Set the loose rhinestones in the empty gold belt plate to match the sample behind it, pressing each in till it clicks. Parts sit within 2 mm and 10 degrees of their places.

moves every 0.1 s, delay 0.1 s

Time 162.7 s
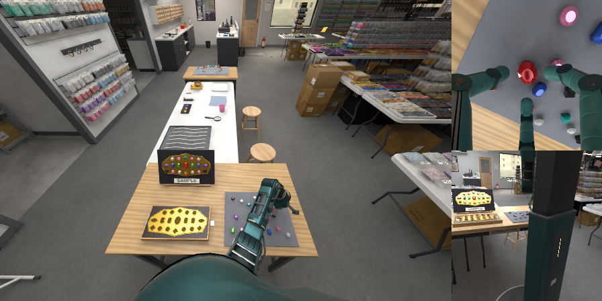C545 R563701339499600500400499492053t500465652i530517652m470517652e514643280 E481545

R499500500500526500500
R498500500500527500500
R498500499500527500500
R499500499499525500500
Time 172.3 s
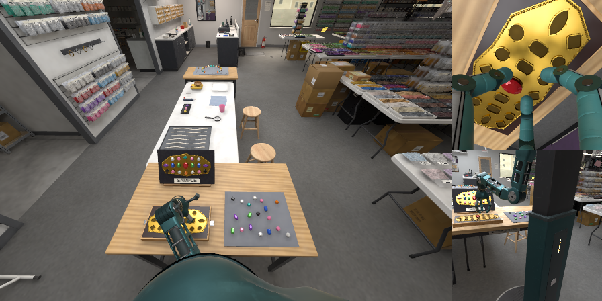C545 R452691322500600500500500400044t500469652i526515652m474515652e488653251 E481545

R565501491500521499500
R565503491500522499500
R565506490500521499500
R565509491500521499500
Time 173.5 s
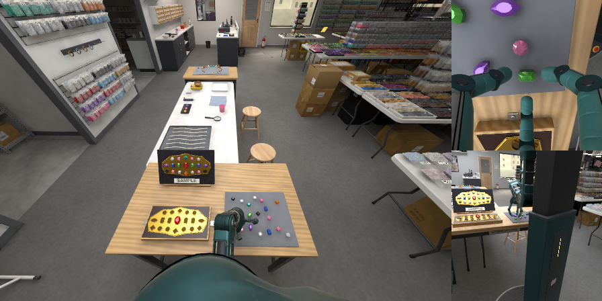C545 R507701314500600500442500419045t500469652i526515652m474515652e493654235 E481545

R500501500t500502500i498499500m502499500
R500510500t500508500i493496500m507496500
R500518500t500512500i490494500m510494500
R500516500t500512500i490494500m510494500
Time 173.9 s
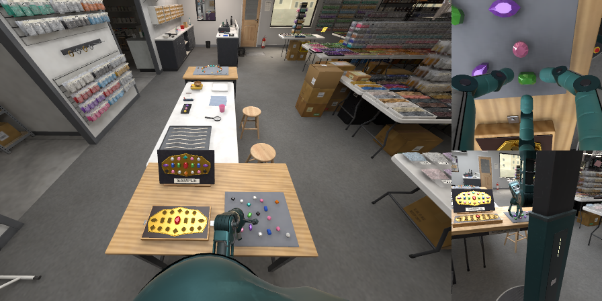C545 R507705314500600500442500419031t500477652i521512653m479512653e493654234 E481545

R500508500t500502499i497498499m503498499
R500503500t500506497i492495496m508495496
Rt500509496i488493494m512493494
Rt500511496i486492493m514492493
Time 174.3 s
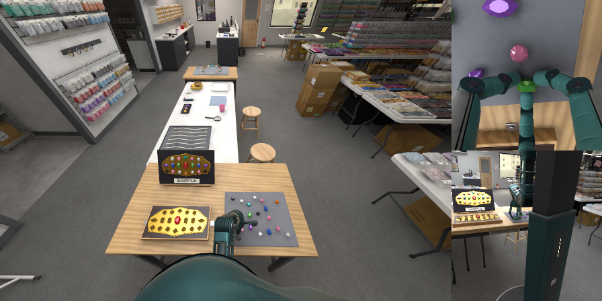C545 R507707314500600500442500419019t500483651i515509651m484509651e493654234 E481545

Rt500509497i487493494
R499499500
R497491500
R491481501
R476473504500499500500
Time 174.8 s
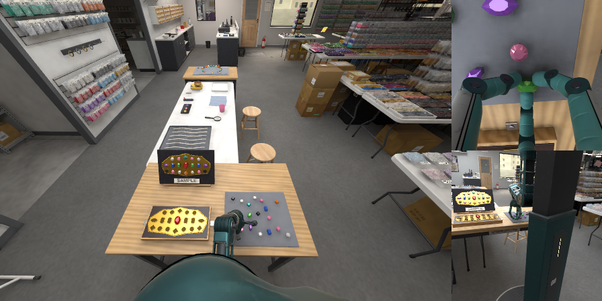C545 R506705314500600500442500419018t500483652i515509652m484509651e493654234 E481545

R460470506
R447474507500498501500
R440481508
R436487508499498500500
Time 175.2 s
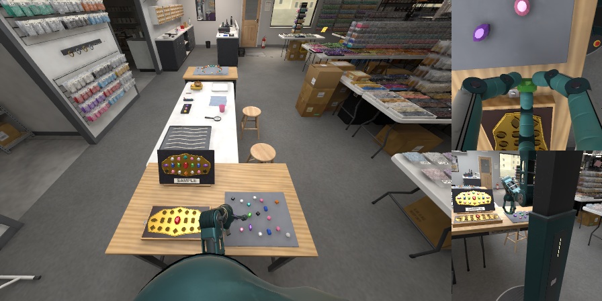C545 R489694316500600500443501418018t500483652i515509652m484509651e494654241 E481545

R435490509
R435494509499498501500
R435496509
R435499508500498501500
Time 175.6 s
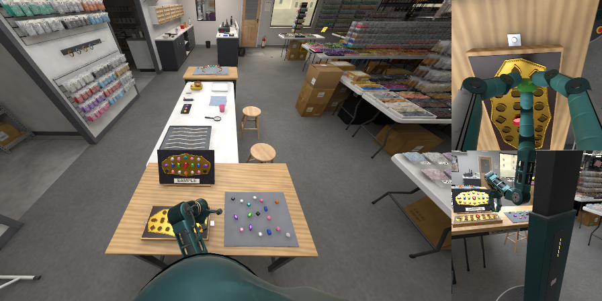C545 R462690320501600500445500416018t500483652i515509652m484509651e485653254 E481545

R435501508
R438504507500498501500
R443507507
R457510505
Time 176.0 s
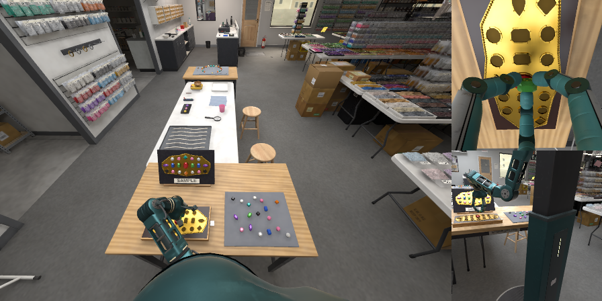C545 R439691323501600500447501415018t500483652i515509652m484509651e474649262 E481545

R473510503500499501500
R488507502
hold
hold
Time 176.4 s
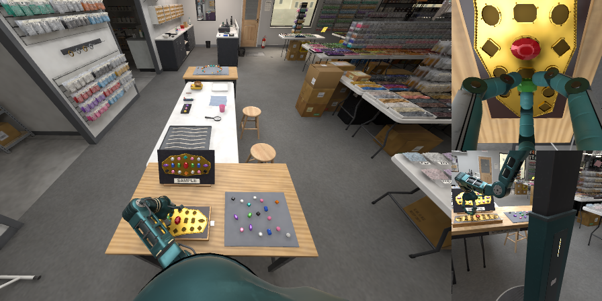C545 R426695324500600500448500415018t500483652i515509652m484509651e466646267 E481545

hold
R501508501
R502516501t500509496i487494494m513493494
R502515500i487494494m513493494
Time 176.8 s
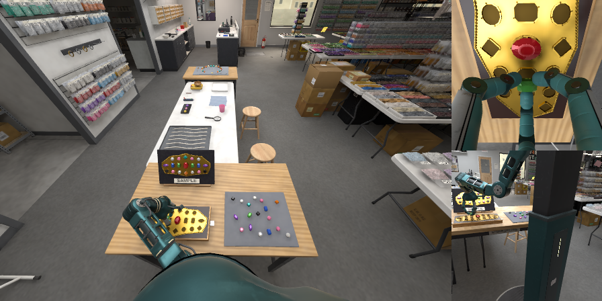C545 R426697325500600500448500414018t500483652i515509652m484509651e467646266 E481545

R501508500500499500500i487494494m513493494
R500503500i487494494
Ri487494493
Ri487494493m513493493
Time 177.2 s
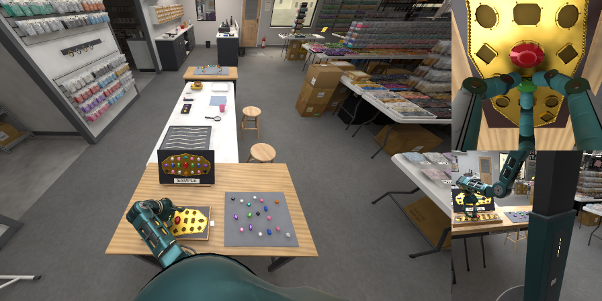C545 R426700325500600500449500414018t500483652i515509652m484509652e467646266 E481545

Ri487494493m513493493
Rt500507496i490496495m510495495
R500501500t500502499i497499499m503498499
Rt500499500i501500500m499500500
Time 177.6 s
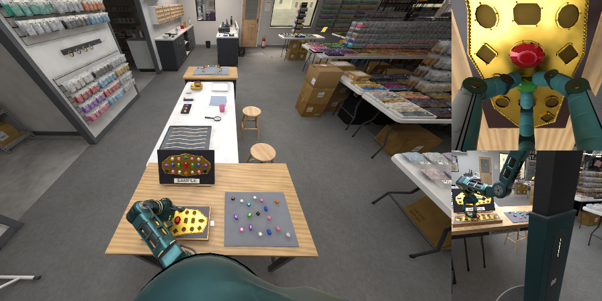C545 R426700325500600500449500414018t500483652i515509652m484509652e467646266 E481545

R500502500t500499500m499501500
Rt500498500i501501500m498501500
Rt500498500i502501500m498501500
R500499500t500498500i502501500
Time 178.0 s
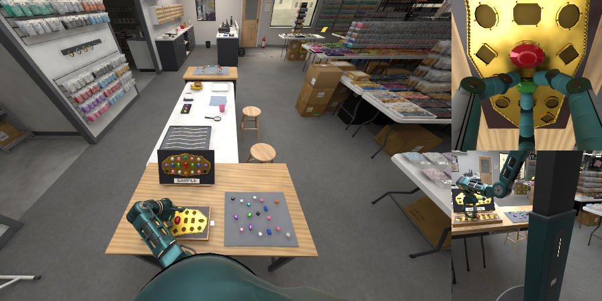C545 R426700325500600500449500414023t500481652i517510652m482510652e467646266 E481545

R500498500i502501500m498501500
R500496500t500499500
R500489500t500498500
R500484500
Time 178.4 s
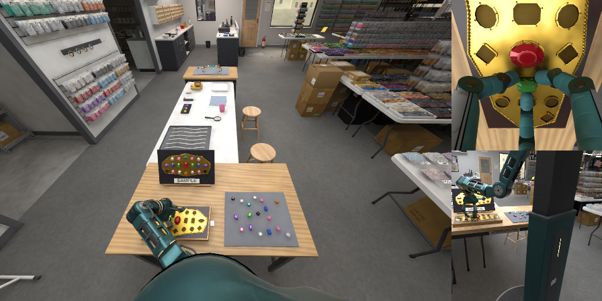C545 R426699324500600500449500414027t500479652i519511652m481511652e467646266 E481545

R500488500t500499501
Rt500499501i501500501
R500499500
hold
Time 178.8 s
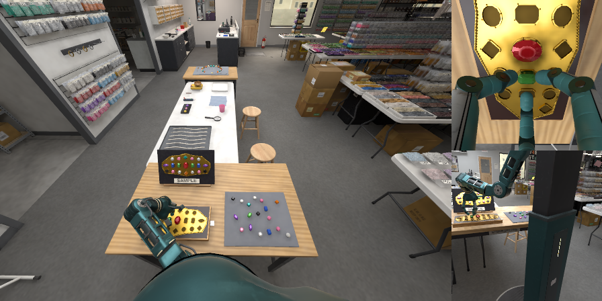C545 R426695325500600500449500414029t500477653i520511653m481511652e467646266 E481545

Rt500503500i497499500m501499501
Rt500506500i495497500m503498501
R499501500m504498501
R498502500t500506500i495497500m505497500
Rt500506500i495497500m506497500
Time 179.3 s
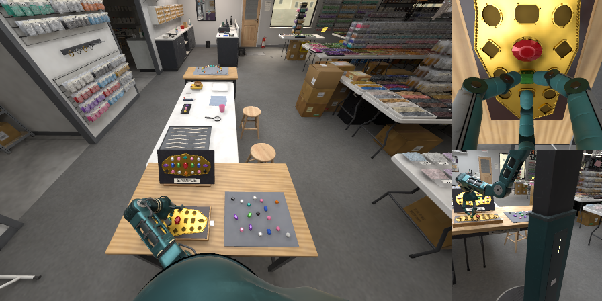C545 R426695325500600500449500414018t500483653i515509653m484509653e466646266 E481545

R499501500t500506500i495497500m506497500
R499501500t500506499i495497499m506497499
R500502500t500506499i495497499m506497499
R500502500t500505500i495497500m505497500
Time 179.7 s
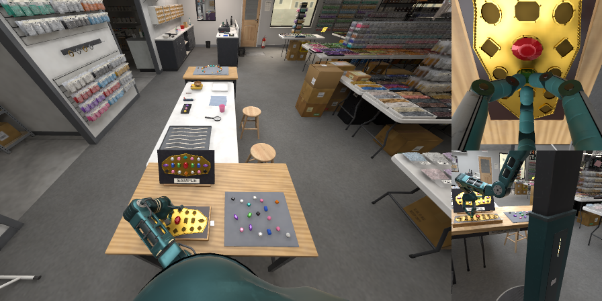C545 R426696325500600500449500414003t500491652i509505652m491505653e466646267 E481545

R500505500t500504500i496498500m505497500
R500508500t500501500i499499499m502499499
R500511501t500503498i495497497m505497496
R499513501t500505496i492496495m507496494
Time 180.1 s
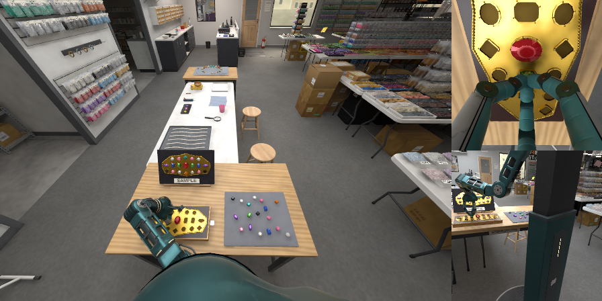C545 R425697325500600500449500414001t500492653i508505652m493504653e465646268 E481545

R499513501
Rm507496496
hold
hold
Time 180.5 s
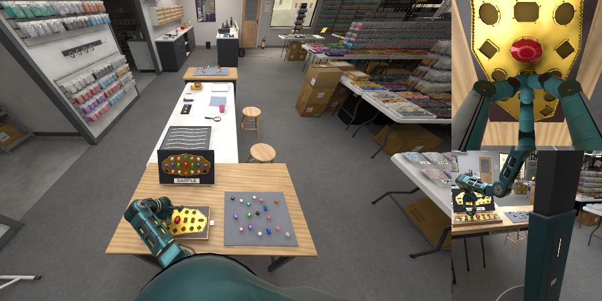C545 R425697326500600501449500414001t500492652i508505651m493504652e465646268 E481545

R499504501t500503498i495497498m505497497
R501496501t500493500i504502500m495503499
R506490502t500481501i515509501m484509501
R516486502500501500500t500484500i519511501m481511501
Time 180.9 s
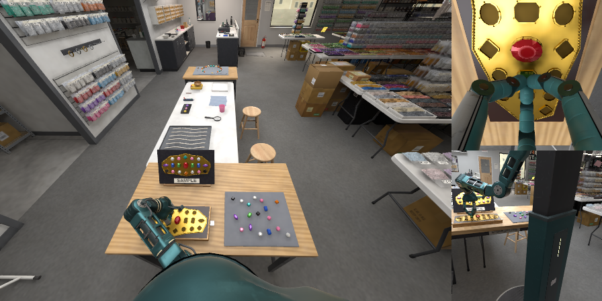C545 R426696324500600500449500414005t500489651i509505651m491505651e466646266 E481545

R533486502t500485500
R548488503500502500500t500492500
R557492504t500495501
R559496506500502500500
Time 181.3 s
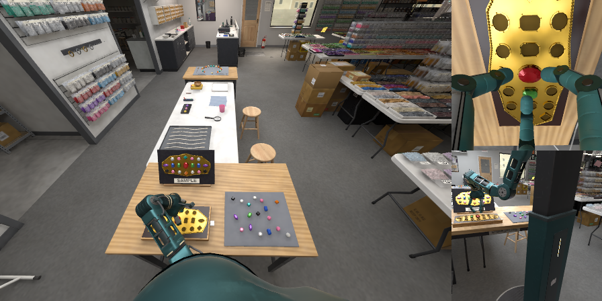C545 R444690326500600500447500415044t500470652i527515652m474515652e476650263 E481545

R560498506500502500500
R561499506500502499500
R561500505500502499500
R561501505500502499500
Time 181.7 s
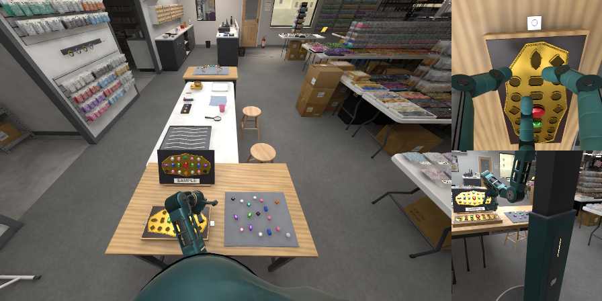C545 R467690328499600500445499417045t500469653i527516652m474515652e485652259 E481545

R561502505500502499500
R560503506501502499500
R560505505501502499500
R560506505500502499500
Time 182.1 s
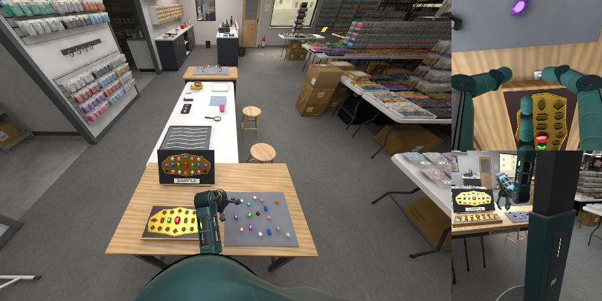C545 R492691330499600500442499418045t500469653i527516652m474515652e491653255 E481545

R560507505500502499500
R559509506501502499500
R557512505501502499500
R552515504500502499500
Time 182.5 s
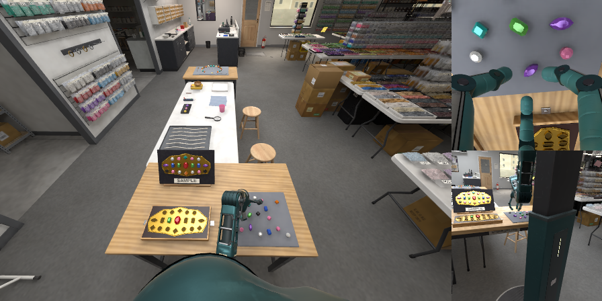C545 R517694332500600500440500420045t500469653i527516652m474515652e495653255 E481545

R537517503
R521516502
R509510501
hold
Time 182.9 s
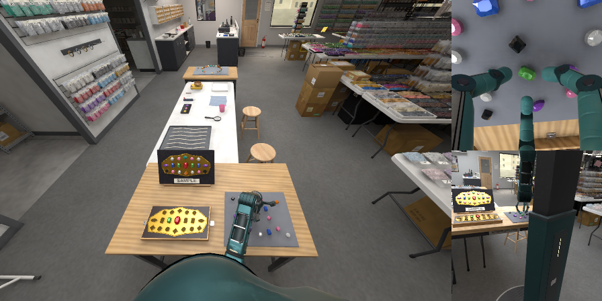C545 R531701333500600499439499421045t500469653i527516652m474515652e499652258 E481545

hold
hold
hold
R499510500t500503500i498499500m502499500
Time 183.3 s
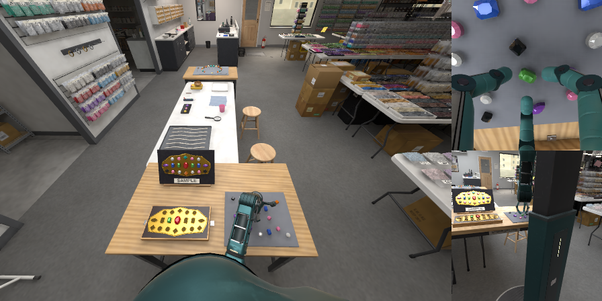C545 R531701334500600500439500421045t500469653i527516652m474515652e499652258 E481545

R499519500t500509500i493496500m507496500
R499518500t500512500i490494500m510494500
R500509501t500512500i490494500m510494500
Rt500506500i494497500m505497500
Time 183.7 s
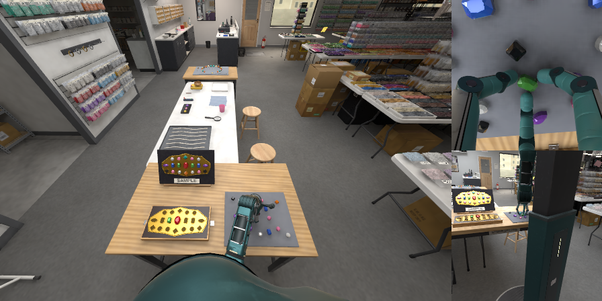C545 R531707334500600499439500421027t500480653i520511652m481511653e499653258 E481545

Rt500503500i496497500m505497500
R500501499t500503498i497498498m503498498
Rt500507497i492495496m508495496
Rt500510495i488493493m512493493
Rt500510495i488493493m513493493
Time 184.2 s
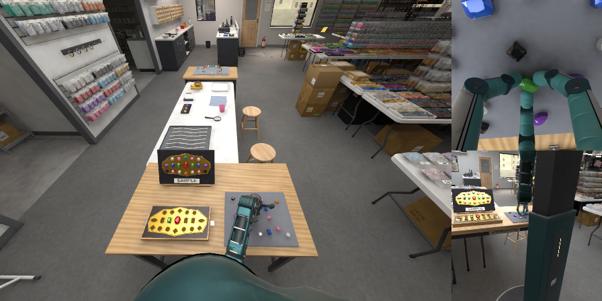C545 R531707334500600500439500421017t500485652i516509652m485509652e499653257 E481545

Ri488493493
hold
hold
R496490500
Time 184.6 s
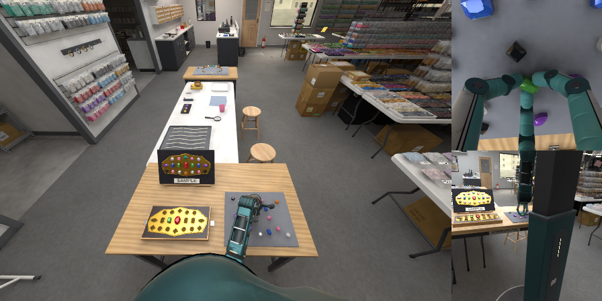C545 R531707334500600500439500421016t500485651i515509651m485509652e499653257 E481545

R490480499500498500500
R475473498500495500500
R458471495500491501500
R445474494500488501500
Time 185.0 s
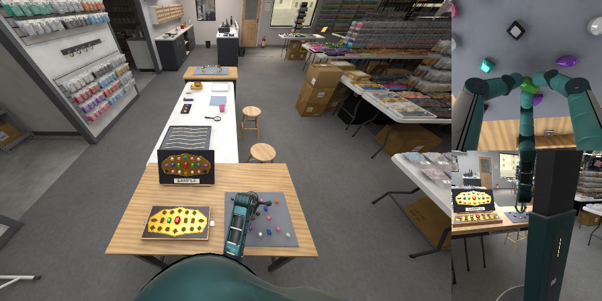C545 R523699333500600500443500418016t500485651i515509651m485509652e497653256 E481545

R438480493500487500500
R435486493499487500500
R434490493499486501500
R433494493500486501500
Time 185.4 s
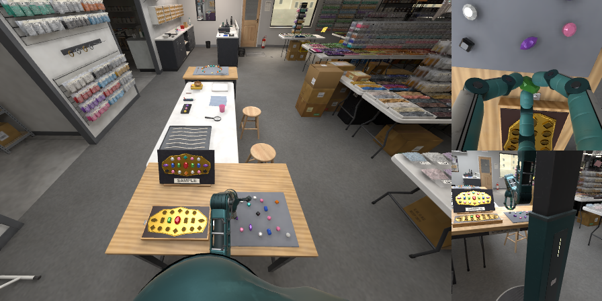C545 R495690330501600500462500408016t500485651i515509651m485509652e493654251 E481545

R433497493500486501500
R433499493499486501500
R433501494499486501500
R435505494500486501500
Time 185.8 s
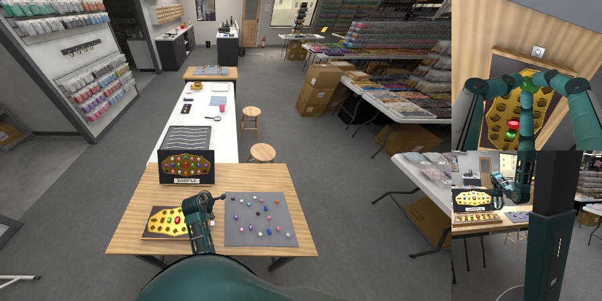C545 R467690327501600500481500402016t500485651i515509651m485509652e489653253 E481545

R441508494500487501500
R455510495500490501500
R471511497499494501500
R487508499
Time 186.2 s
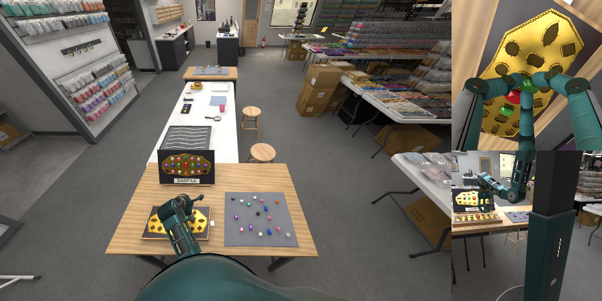C545 R448693325501600500495500400016t500485651i515509651m485509652e484652256 E481545

R496503500
hold
hold
R500509501
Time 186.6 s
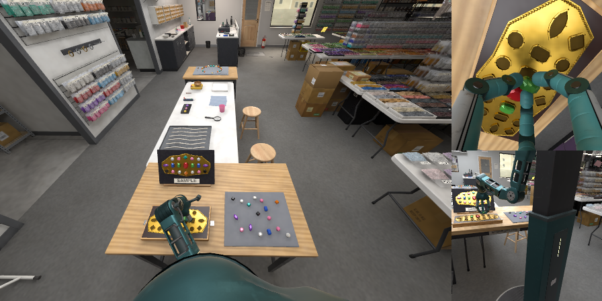C545 R447694325500600499496499400016t500485651i515509651m485509652e484652256 E481545

R500516502
R501516502
R501509501501500501500
R500504500
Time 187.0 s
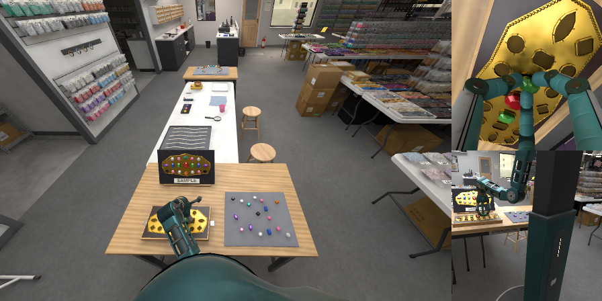C545 R447699325500600499496499400016t500485651i515509651m485509652e484652256 E481545

R500501500
hold
hold
R500502500t500504498i494497497m507496497
Rt500499500i499500500m501500500
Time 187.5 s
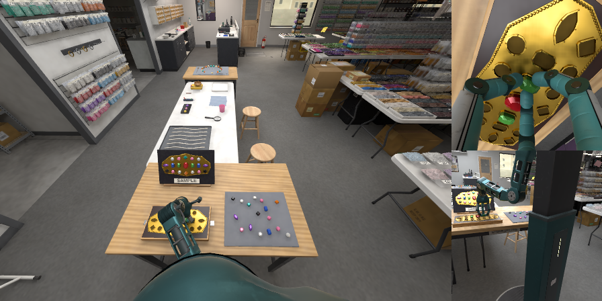C545 R447700326500600500496500400016t500485651i515509651m485509652e484653255 E481545

R500503500i501500500m499500500
Rt500499500i502501501m499501500
Rt500498500m499501500
R500501500t500497500i504502501m498501499
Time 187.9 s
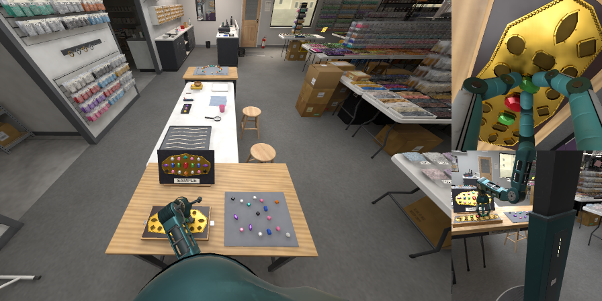C545 R447700326500600500496500400019t500483652i515509650m483510652e484653255 E481545

R500500500
R500497500i504502501
R500489500i501500500m498501500
R500484500t500498500i499499500
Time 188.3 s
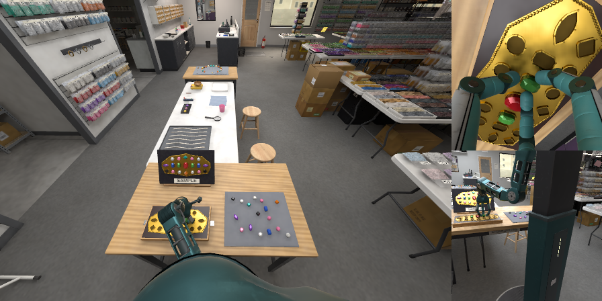C545 R447699325500600500496500400025t500481652i519511651m482511651e485653255 E481545

R499487500i500500501m499500501
Rt500497501
hold
hold
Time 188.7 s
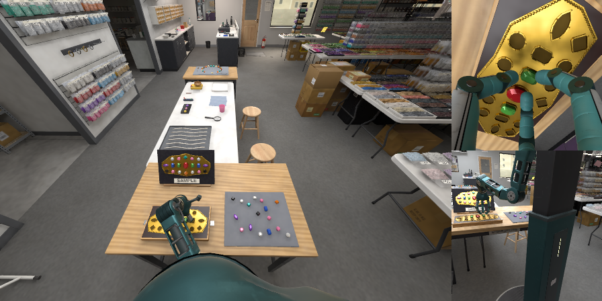C545 R447695325500600500496500400028t500478653i519511652m481511652e484652256 E481545

R500501499t500503500i498499500m502499500
R501501498t500505500i496498500m504498500
R501502497t500505500i496498500m504498500
R500502498t500505500i496497500m504498500
Rt500505500i496497500m504498500
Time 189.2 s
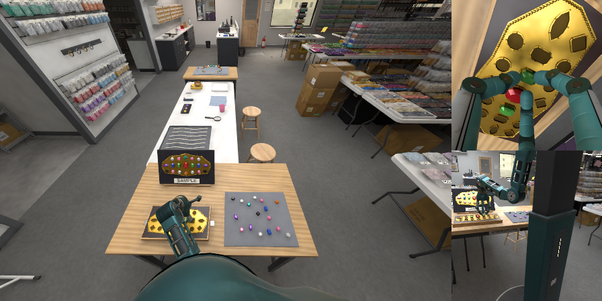C545 R447696325500600500496500400020t500483653i516509653m484509652e484653255 E481545

R500501500t500505500i496497500m504498500
R500501500t500505500i495497500m504498500
R500502500t500505500i495497500m504497500
R500505500t500505500i495497500m504497500
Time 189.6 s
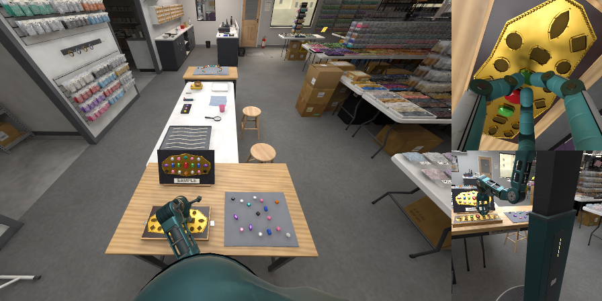C545 R447696324500600500496500400008t500489653i511506653m488507653e485653255 E481545

R500508499t500505500i495497500m505497500
R499510500i499499499m501499499
R499513500t500506496i492495495m508496495
R499513500
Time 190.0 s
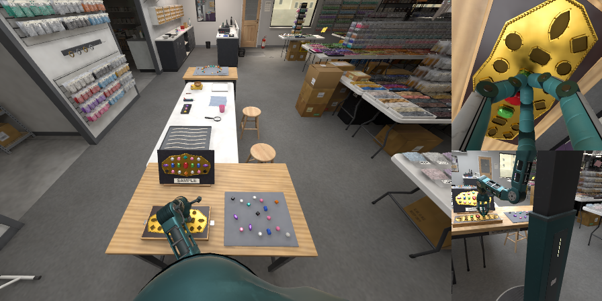C545 R446697326499600501496501400003t500492654i509505653m490506653e484653256 E481545

hold
hold
hold
R499504500t500502499i494496497m506497497
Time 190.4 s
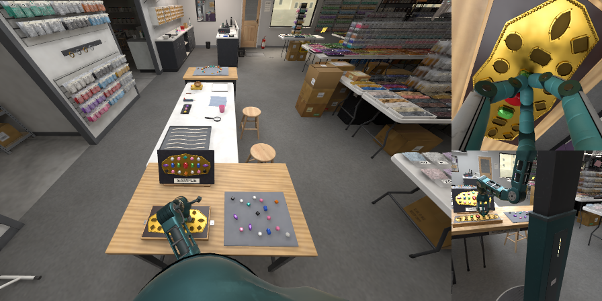C545 R446697326499600501496501400003t500493652i510505652m490506652e484653256 E481545

R501496500t500491500i503502499m497502499
R507490501499502499500t500482501i514508501m486508501
R516486503500504500500t500478501i519511501m482510501
R533486505500508500500m486508501
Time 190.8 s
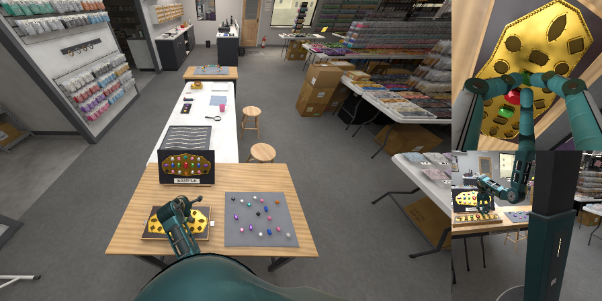C545 R449695324500600499494499400021t500481652i516509652m484509652e485653254 E481545

R549488506500511500500
R558492508500513500500
R561496510500514500500t500499500
R561498511500515499500
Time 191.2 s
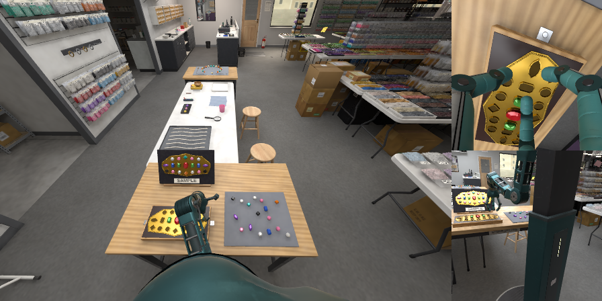C545 R472690328499600500475500403045t500470652i527516652m474515652e490653253 E481545

R561499510500515499500
R562499510500515499500
R563500510500515499500
R563502511500515499500
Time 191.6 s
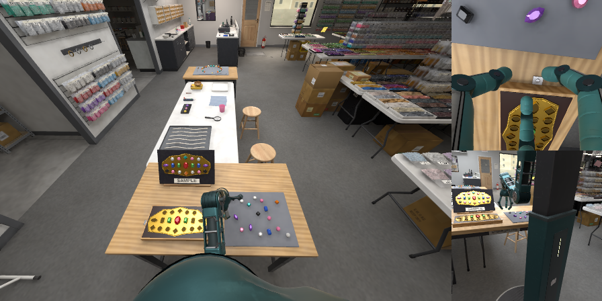C545 R498690332499600500455499411045t500469652i527516652m473515652e493653255 E481545

R562504511500515499500
R562505511500515498500
R562506511500515498500
R562507511501515499500
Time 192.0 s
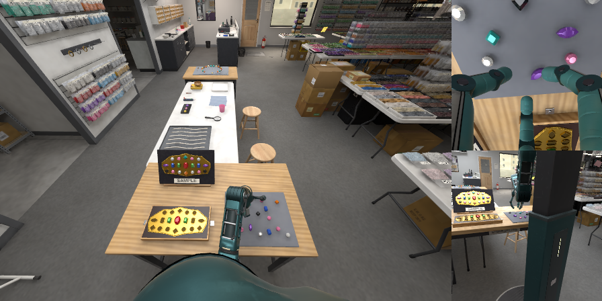C545 R521692336499600499439499421045t500469652i527516652m473515652e497652259 E481545

R561509511501514499500
R558512510500514499500
R553515509500513499500
R538516507501509499500
